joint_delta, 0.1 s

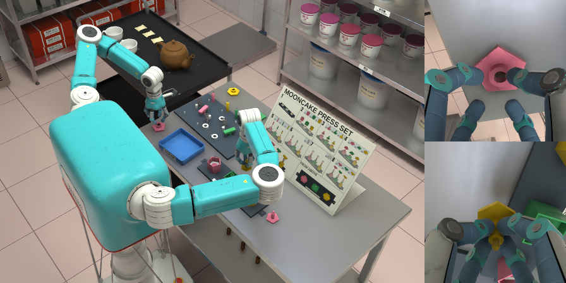R joints 85 41 -72 93 -90 90 90, 477 -122 93, 0 -1 -100, -93 36 -1, 8, tips 0 -11 122, 12 0 122, 0 11 123, -10 0 123. L joints 83 85 -92 132 -91 69 11, 339 321 51, 0 0 -100, 61 -79 0, 33, tips 0 23 123, 23 0 123, 0 -23 123, -23 0 123. Torso joints 424. Base. Camera -262 -998 1339, 39 59 -71, 83 -56 -1

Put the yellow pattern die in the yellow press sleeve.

R475591513598514502559492t500507497i489500494m500488493r512500494 L500500500500500500500499i500500499m500500500r500500500 B500500500
